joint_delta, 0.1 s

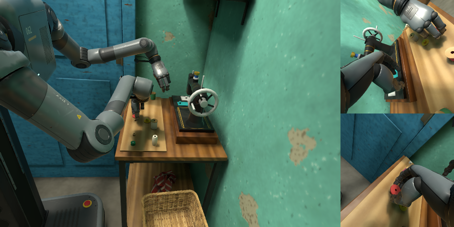R joints 37 12 -61 95 50 -63 -20, 425 171 41, 0 1 -100, -1 100 1, 27, tips 16 24 123, 25 68 125, 6 66 124, -13 42 59. L joints 15 44 -5 104 72 -76 -66, 582 292 134, 33 6 -94, -19 98 0, 31, tips 17 -22 123, 26 -70 124, 6 -71 124, -13 -40 67. Torso joints 659. Base. Camera 332 -662 548, 26 82 -50, 96 -25 10

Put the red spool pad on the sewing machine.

R518512529524509470526485t501509499i500495499m500497499r500500500 L500500500500500500500499t500500500i500500500m500500500r500500499 B500500500
